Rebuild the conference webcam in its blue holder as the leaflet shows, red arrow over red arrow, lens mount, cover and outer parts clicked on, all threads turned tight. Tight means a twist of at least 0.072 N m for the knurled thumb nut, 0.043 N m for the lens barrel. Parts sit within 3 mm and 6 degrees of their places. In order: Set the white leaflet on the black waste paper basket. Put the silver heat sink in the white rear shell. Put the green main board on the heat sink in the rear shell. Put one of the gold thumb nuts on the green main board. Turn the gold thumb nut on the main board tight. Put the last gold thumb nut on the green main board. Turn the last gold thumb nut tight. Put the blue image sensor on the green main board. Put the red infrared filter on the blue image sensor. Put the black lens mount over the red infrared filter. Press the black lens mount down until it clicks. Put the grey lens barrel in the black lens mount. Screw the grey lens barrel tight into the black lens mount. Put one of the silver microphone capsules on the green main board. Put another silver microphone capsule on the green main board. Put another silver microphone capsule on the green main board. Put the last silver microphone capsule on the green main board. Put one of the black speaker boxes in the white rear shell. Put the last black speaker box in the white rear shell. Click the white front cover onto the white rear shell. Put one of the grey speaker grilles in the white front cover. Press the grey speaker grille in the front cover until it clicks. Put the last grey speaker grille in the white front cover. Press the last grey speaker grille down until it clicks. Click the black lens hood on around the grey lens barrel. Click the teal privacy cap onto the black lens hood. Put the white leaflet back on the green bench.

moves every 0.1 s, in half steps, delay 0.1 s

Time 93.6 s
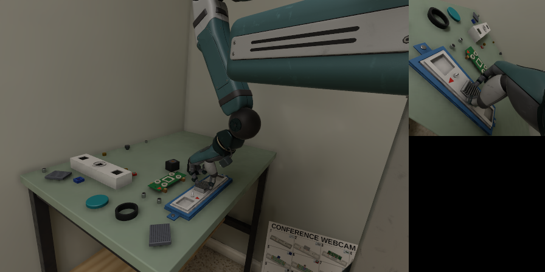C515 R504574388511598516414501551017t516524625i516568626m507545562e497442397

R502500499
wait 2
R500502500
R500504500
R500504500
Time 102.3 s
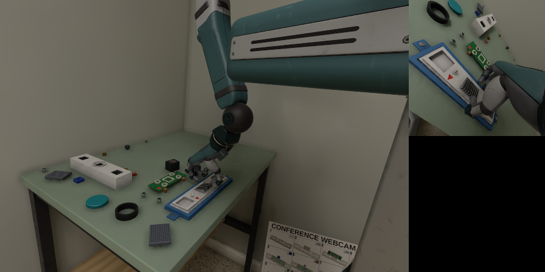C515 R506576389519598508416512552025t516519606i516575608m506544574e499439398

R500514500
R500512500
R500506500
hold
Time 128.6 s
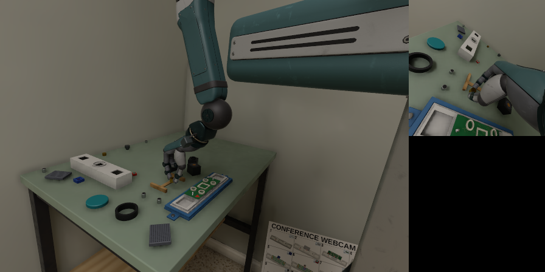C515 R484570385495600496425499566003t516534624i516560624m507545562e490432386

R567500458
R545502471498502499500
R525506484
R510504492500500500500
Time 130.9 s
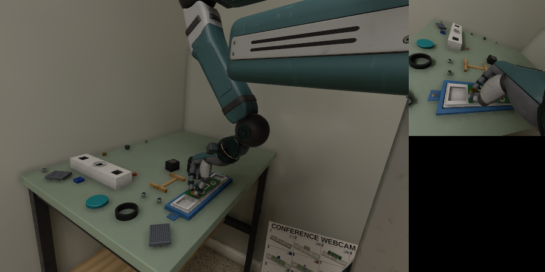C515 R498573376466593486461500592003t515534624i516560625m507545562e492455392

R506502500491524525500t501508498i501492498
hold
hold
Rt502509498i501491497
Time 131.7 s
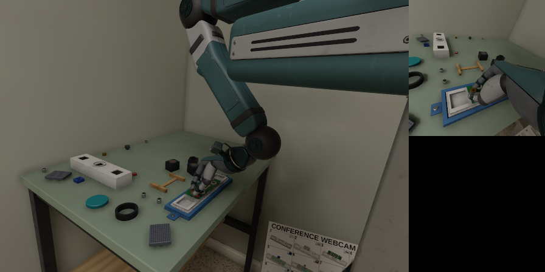C515 R498573376455588487470499595003t515534624i516559625m507545562e493458392

R488498499529434454500t499498500
R489496495532428457500
R492498492536424464500
R492500490541424470500
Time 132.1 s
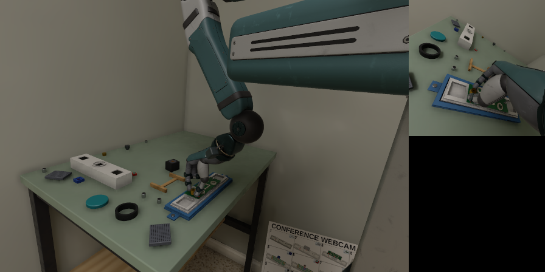C515 R497573376492600494430499571008t515531624i516562625m507545562e490444389

R494500490546424475500m500500502
R499500489550426482500t500499500i499501500
R501502488554430490500t501499500i500497500m499499512
R503504488553440495500
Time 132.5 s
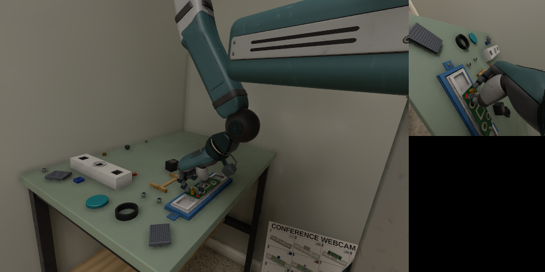C515 R497573376506596528402499522008t514531624i516563625m507545564e486445383

R504504493541458501500
R500502500500500500500t500503500m500500502
R496498507456544501500t500507499i500496499m500500498
R496494514435574510500t501512497i501491497m500500497
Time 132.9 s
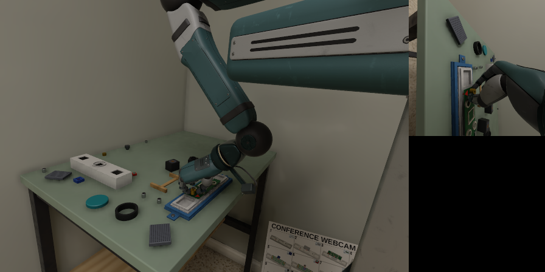C515 R497573375499589546400499500006t515531624i516560625m506544574e484449381

R500496515433590517500t501513496i501490496m500500497
R503498513439596527500t502513496i502490496m500500497
R508498510445596537500t502511497i501492497m500500497
R511500507452596549500t502512497i501491497m500500497
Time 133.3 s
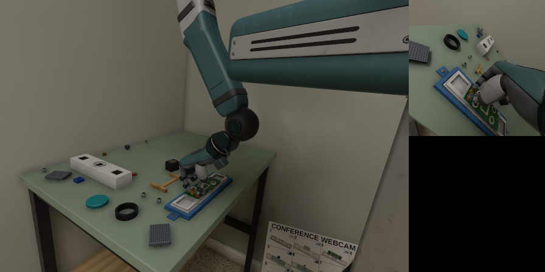C515 R497573376497600499422499563003t514533624i516557624m506544570e489444388

R513502506460588556500t502509498i501493498
R514504504471572556500t501503499i501497499m500500501
R512504501482548543500t500499500i500501500
R502500501501502502500t500498500i500501500
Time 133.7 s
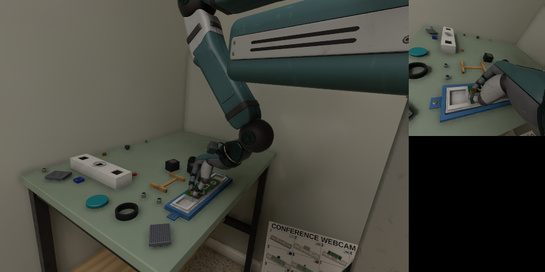C515 R498573376454588486471500596003t514533624i516559625m506544569e493459392

R491498502517456461500
R486496498532426442500
R489496495540412442500
R489498493546406450500
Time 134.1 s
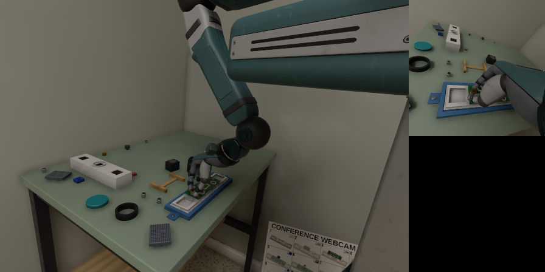C515 R497573376484598490439498579006t514531624i516559625m506544570e490445389

R492498490552404460500
R495500486561404473500
R500502485567410483500t501500500i499502500m500500504
R504504486560428491500t501505499i500497499
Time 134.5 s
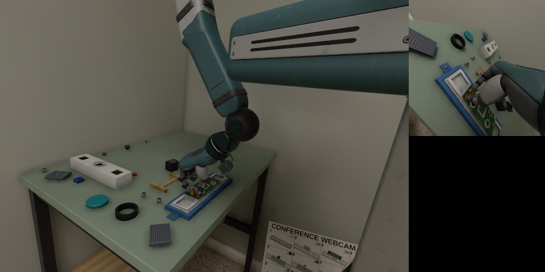C515 R497573376506597524404499528006t514531624i516559625m506544570e486444384

R504504491546452498500t502510498i501492498m500500499
R500500500502498501500t502513497i502489497
R496498507458544501500t501511497
R496496514435574510500t501512497i502489497m500500497
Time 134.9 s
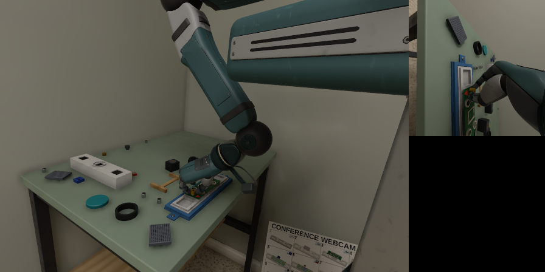C515 R497573375499589546400499500003t515533624i516558625m506544570e484449381

R498496514433588517500m500500497
R503498513439594527500m500500497
R508500510445596537500t503512496m500500497
R511502507452596549500
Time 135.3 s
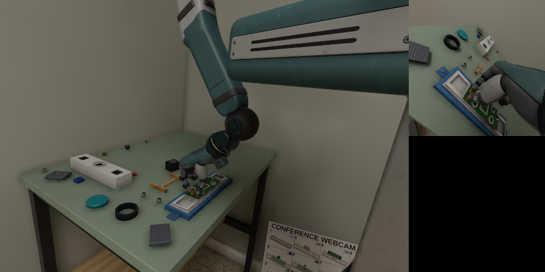C515 R497573376498600499422499562003t513533624i517557625m506544567e489444388

R513504506460590558500m500500497
R514506504471572556500
R512504501481552549500
R508502500490528528500t504512497m500501498
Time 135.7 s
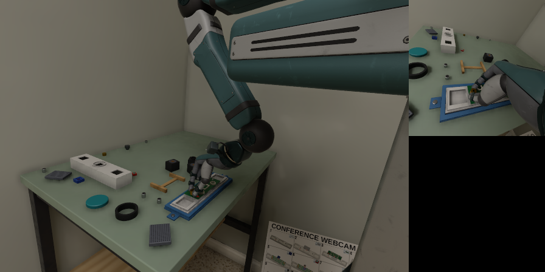C515 R498573376454588486471500596002t514534624i517558625m506544564e493460392

hold
hold
hold
R494498500511474474500t501506498i500495498
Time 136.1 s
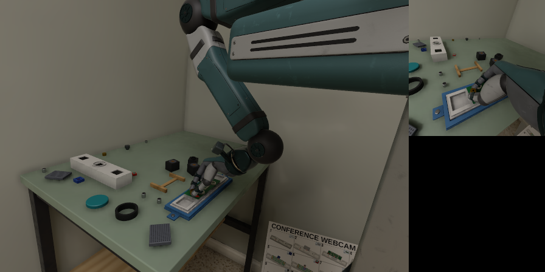C515 R498573376446583488479500598003t515534624i517558625m506545562e493462392

R487496501522446448500t499500500i500499500
R486496498530424440500t499498500i500502500
R486496496538412442500t499496500i500504500
R489498493546404450500
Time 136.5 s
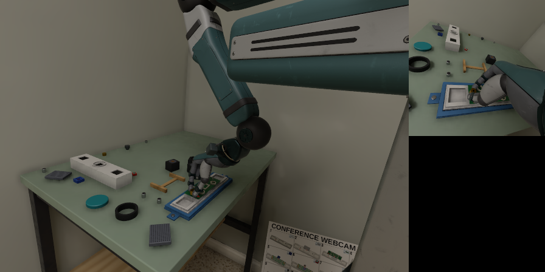C515 R497573376477597488447498585005t515532624i517559625m506545562e491449391

R493500488554402460500
R496500484561404473500t500500499i500502500m500500502
R500502485567410481500t500506500i499497500m500498512
R504504486560428491500t500505500
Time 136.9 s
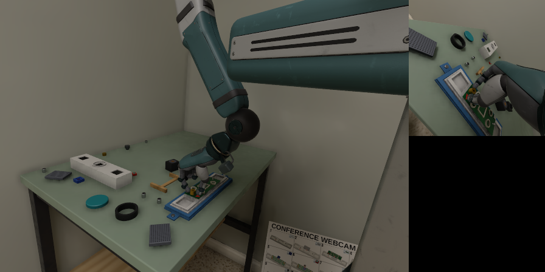C515 R497573376505595530402498520009t515529624i517563625m506545563e485448382

R503504490546452498500
R500502500502498501500t501501500
R496498507458544501500t501506498i501494498m500501499
R496496514435574510500t502511496i502490496m500500497
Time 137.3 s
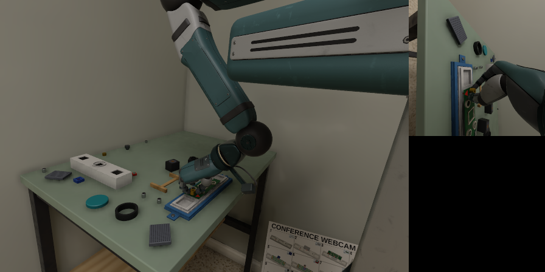C515 R497573375497587550400499495004t515532624i516560625m506543574e483453380

R498496514433590517500t502512496i502489496
R503498511439594527500t502513496m500500497
R508498510445596537500m500500497
R511500507452596549500m500500497
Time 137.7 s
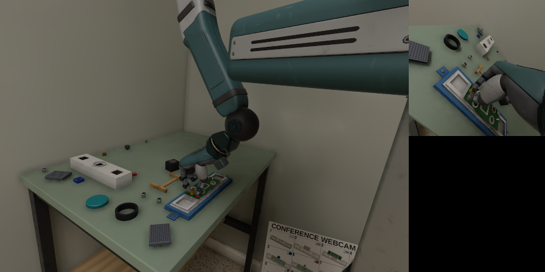C515 R497573376498600499422499562002t513534624i516558625m506544571e489444388

R513502506460590558500t503509498i501493498
R514504504471572556500t501503499i500497499m500500501
R510504501482548543500t500499500i500501500m500500502
R500502500501502502500t500497500i500502500
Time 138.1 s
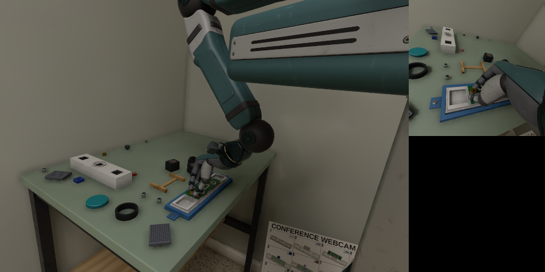C515 R498573376459590486467500594003t513533624i516558625m506543569e492456392

R491498502518456461500
R488496499532426442500
R488496497540412442500
R491498494546406450500
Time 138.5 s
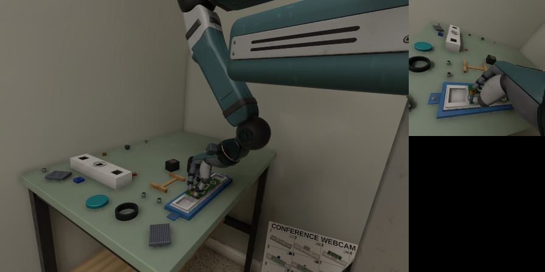C515 R497573376484598490439498580006t514530624i516560625m506544570e490445389

R493498488552404460500
R495500486562404471500i500501500
R500502485567410483500t502504501i500498501m500500504
R504504486560428491500
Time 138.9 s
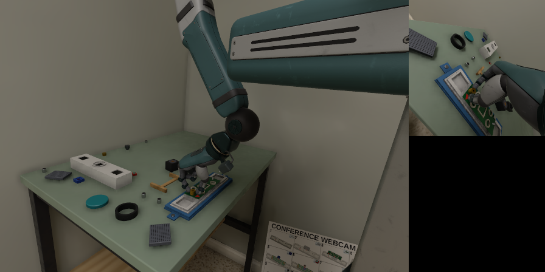C515 R497573376505595530402499520007t513531624i516560625m506544571e485448382

R503504490546452498500t502502500i500499500
R500502500502498501500t501505498i500496498m499500500
R496498507458544501500t501509497i501492497m500500497
R496496514437574510500t501512496i501489496
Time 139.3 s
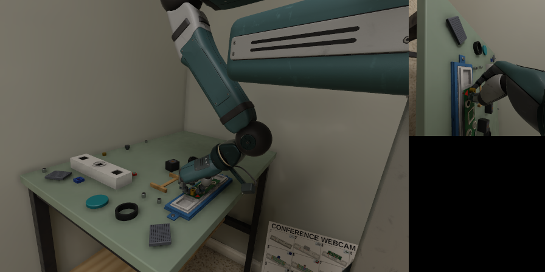C515 R497573375497587550400499496004t515532624i516559625m506544574e483453380

R501496513433590517500t502513496m500500497
R503498511437594527500i502490496m500500497
R508500510445596537500m500500497
R510500509452596549500m500500497
